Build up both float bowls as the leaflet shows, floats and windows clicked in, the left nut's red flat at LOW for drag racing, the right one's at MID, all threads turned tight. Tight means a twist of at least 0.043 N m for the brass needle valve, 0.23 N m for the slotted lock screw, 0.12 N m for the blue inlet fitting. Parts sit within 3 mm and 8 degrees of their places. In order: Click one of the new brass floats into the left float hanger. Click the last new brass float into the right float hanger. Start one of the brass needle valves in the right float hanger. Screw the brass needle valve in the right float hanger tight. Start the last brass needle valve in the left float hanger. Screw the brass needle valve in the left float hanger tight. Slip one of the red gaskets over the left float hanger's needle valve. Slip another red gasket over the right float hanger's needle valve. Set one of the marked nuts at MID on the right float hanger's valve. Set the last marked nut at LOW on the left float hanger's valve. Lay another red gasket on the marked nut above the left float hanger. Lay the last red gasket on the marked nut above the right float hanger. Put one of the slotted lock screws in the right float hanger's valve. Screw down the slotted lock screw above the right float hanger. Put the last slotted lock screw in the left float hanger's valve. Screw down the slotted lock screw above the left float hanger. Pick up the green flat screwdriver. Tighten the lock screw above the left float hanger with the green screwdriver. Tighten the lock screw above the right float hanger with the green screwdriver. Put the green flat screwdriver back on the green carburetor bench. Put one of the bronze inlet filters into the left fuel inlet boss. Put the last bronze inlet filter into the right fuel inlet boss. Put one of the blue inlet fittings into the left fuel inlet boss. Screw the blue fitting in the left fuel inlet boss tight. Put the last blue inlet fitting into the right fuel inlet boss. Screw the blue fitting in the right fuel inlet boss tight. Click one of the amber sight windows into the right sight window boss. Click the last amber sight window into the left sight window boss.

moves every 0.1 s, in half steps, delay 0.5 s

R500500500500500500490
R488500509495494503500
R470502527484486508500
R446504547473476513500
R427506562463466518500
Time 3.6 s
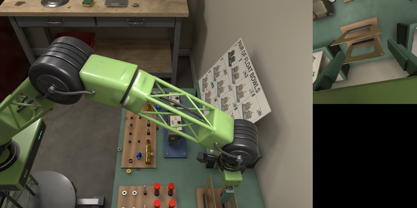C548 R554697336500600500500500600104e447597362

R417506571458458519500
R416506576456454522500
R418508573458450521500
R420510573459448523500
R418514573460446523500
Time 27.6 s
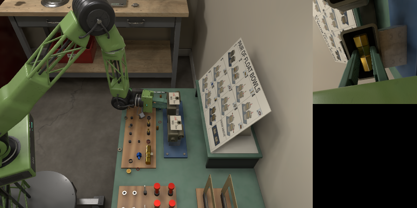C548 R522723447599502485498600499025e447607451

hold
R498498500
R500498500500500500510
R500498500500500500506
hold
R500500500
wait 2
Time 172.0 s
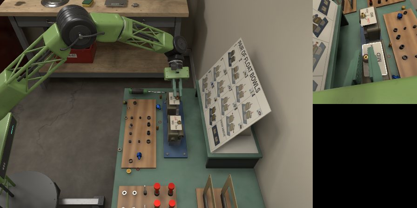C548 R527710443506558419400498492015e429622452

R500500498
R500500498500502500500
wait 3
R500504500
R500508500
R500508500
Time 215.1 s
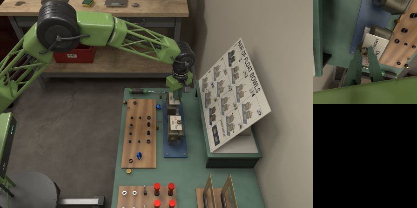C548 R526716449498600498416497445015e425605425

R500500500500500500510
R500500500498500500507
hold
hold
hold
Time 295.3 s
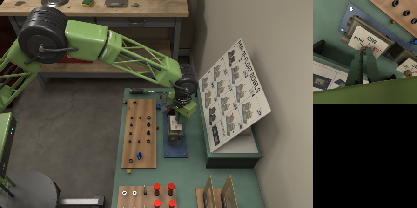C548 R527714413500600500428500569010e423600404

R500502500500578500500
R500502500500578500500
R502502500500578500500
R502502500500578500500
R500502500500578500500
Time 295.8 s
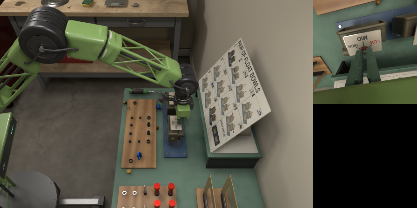C548 R527714413500600500502500600010e423600404

R500502500500578498500
R500502502500578500500
R500502502500578500500
R502502500500578500500
R502502500500578500500
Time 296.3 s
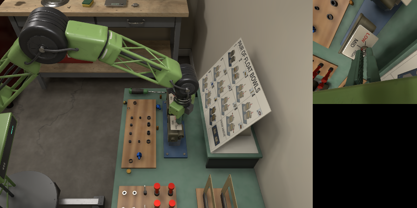C548 R527714412500600500570500572010e423600404

R502502500500578500500
R502502500500578498500
R502502500500578498500
R502502500500578500500
R502502500500578500500
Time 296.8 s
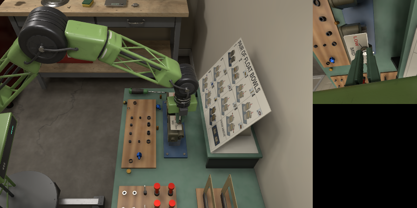C548 R527714413500600500600500504010e423600404

R502502500500578500500
R500502500500578500500
R500502500500560500500
R500502498500528500500
R500502500500508500511
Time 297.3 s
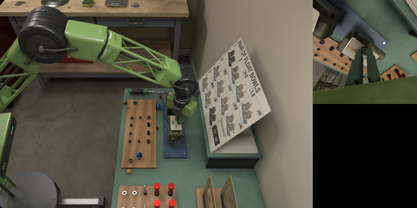C548 R527714413500600500576500435010e423600404

hold
hold
hold
hold
hold
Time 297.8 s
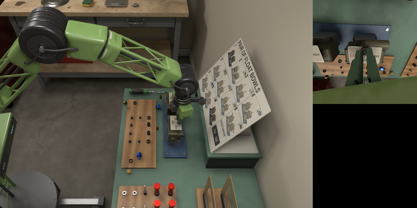C548 R527714413500600500528500404010e423600404

R496476502500496500500
R485458511500492500500
R456468535500476498500
R430492559500460498500
R414498570500454498500
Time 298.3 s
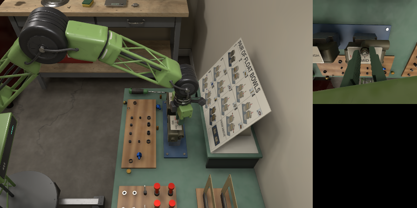C548 R527714413500600500527500404021e423600404

R412502570502452498500
R412512570502450498500
R414520570500450498500
R418532567500450500500
R420544563500450502500
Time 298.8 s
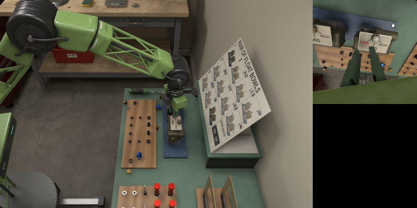C548 R518708420501600500544500410021e415592407

R422554561500450502500
R424558559500450502500
R428560559500452502500
R431558556500454502500
R443556546500462502500
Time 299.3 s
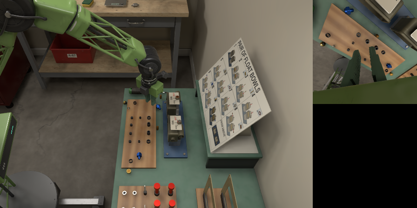C548 R494713439503600501581498441021e401582417

R458554533500472502500
R477546517500484502500
R492534506
R500520500
hold
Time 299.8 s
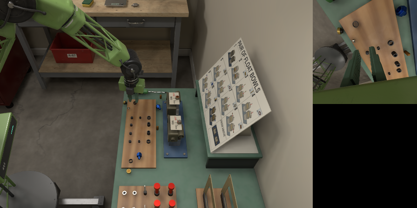C548 R473729456501600502599499485021e397581428

hold
hold
hold
hold
R500516502500504500500
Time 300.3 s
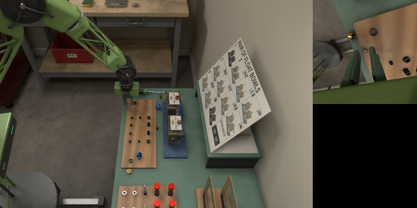C548 R467740460500600502600500499021e401585433

R500530502500506500500
R500534502500504500500
R498526502
R500516502
hold
hold
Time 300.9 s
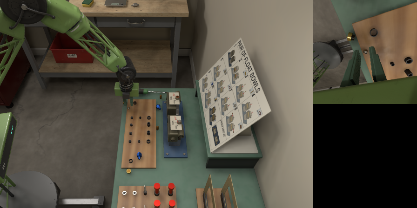C548 R467742461500600502600500496021e402586434

R500500500500502498487
R500500500
R500498500500500500500
hold
hold
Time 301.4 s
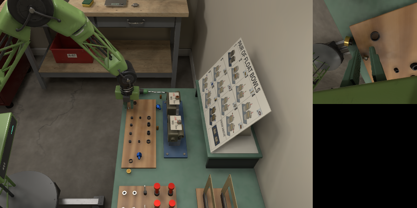C548 R467747461500600502600500495021e405589435

R500500500500500500494
hold
hold
hold
hold
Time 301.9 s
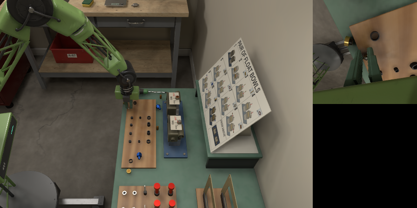C548 R467747461500600502600500495013e405589435

R500502500
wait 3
R506478500504504496500
R514454497509514491500
R530448494517530479500
R548460493524544468500
R556462490528552462500
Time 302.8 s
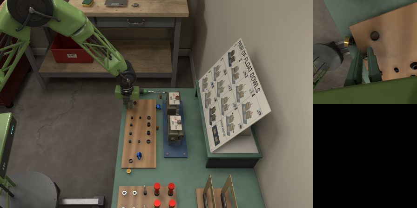C548 R467747461500600502600500495013e405589435

R559458488525554458500
R557458488521552459500
R557462486520552461500
R559460484515554459500
R561458484513556455500
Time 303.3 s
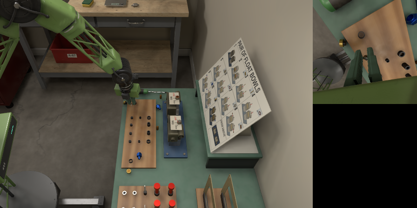C548 R473737460517598512595487473013e398582429

R563456484511556453500
R565458482507556453500
R563458482505556454500
R561458482505556454500
R559458482503556452500
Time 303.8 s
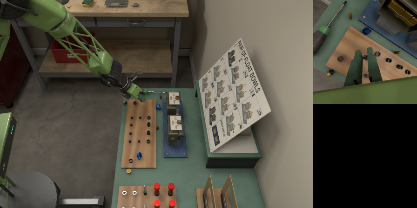C548 R490726457558581511560467427013e393578428

R557460482501558452500
R555464484501558452500
R553464485501558452500
R549464485501558454500
R545468485501556456500
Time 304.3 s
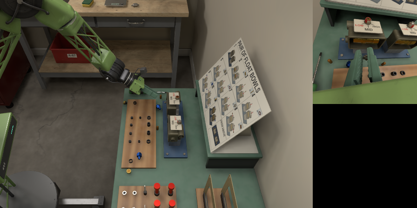C548 R507714452584549478499462408013e398585439

R537480488501550460500
R530496492502542466500
R518512495503528478500
R510526497501512490500
R504520500500504496500
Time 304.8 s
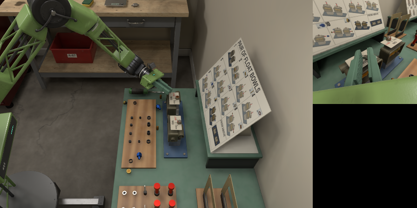C548 R522703447574515434437479425013e412603454

hold
R500502500
hold
hold
hold
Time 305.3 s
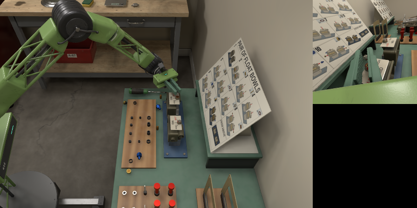C548 R529703444551501414414500449013e424621460

R498500500
R498504500498502498500
R498508500
R500512500
R500510500
R500512500
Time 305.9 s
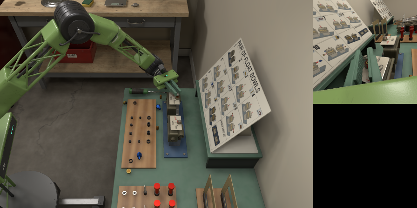C548 R529704444550500413413500450013e425622461

R500510500
R500500500
hold
hold
hold
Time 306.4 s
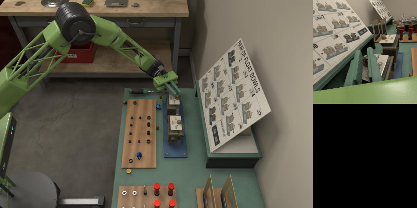C548 R529706444549499413413500451013e426624461

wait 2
R496500498500516500500
R494500498500532500500
R494500498500536500500
R494500498500536498500
R494500498500536498500
R494500498500532500500
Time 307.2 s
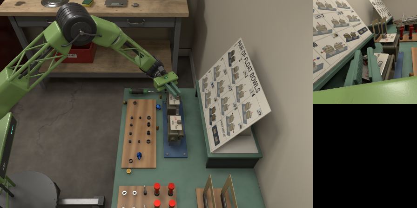C548 R529707444549499413413500451013e426625461

R496500498500520500500
hold
hold
R498500500500500500510
R498500500500500500508
